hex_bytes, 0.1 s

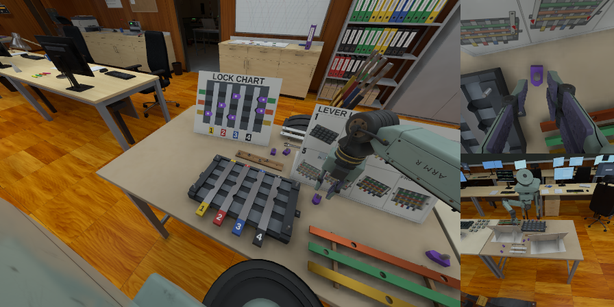R 317 439 295, 0 100 0, 79 0 -61, 28. Base. Camera 513, 0 68 73, 100 0 0

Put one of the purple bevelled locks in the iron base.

7F97F588E800800800C4B800800800
